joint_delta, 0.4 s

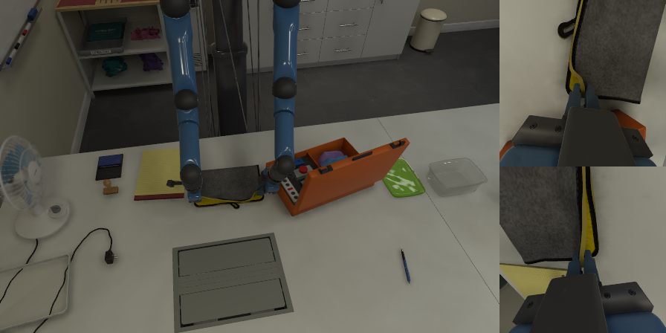R joints 2 31 48 -1 -95 -89, 545 -237 33, -27 -1 -96, 96 -5 -27, 9. L joints -12 37 36 23 -84 -84, 555 30 37, -24 -34 -91, -97 5 24, 12. Torso joints 721. Base. Camera 1443 -162 1182, -67 11 -74, 17 99 0

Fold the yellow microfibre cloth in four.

R500501498500501500509 L500497505500498501502 B500500500
